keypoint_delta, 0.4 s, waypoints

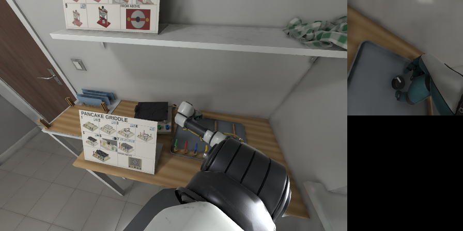R 143 666 579, 15 98 -10, 56 0 83, 30, tips 15 16 124, 15 79 125, 6 43 75, -10 40 66, -21 39 60. Base. Head -49 46. Camera 1556, 0 72 69, 100 0 0

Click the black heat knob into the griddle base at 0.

R502516499498500496503500504t500500500i500500500m500499500r500500500l499500500
